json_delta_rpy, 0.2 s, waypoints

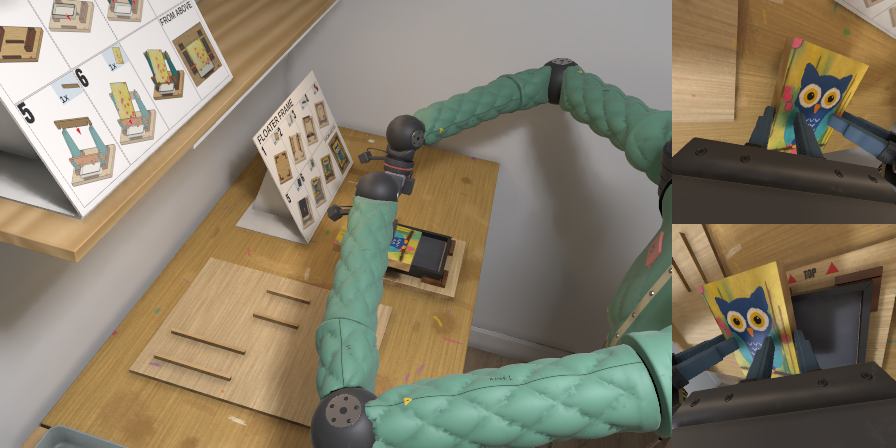R 654 -270 114, 1 38 -93, -1 -93 -38, 29. L 656 -162 115, 0 -37 -93, 0 -93 37, 30. Base. Camera 504 956 1008, 17 -78 -60, -95 -28 10

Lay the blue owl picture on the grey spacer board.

{"right": {"position": {"x": -18.0, "y": -19.3, "z": -4.7}, "rotation": {"roll": 1.1, "pitch": 0.3, "yaw": 0.4}, "grip": 0.24}, "left": {"position": {"x": -18.0, "y": -31.2, "z": -4.2}, "rotation": {"roll": -1.5, "pitch": 0.0, "yaw": 0.0}, "grip": 0.24}}
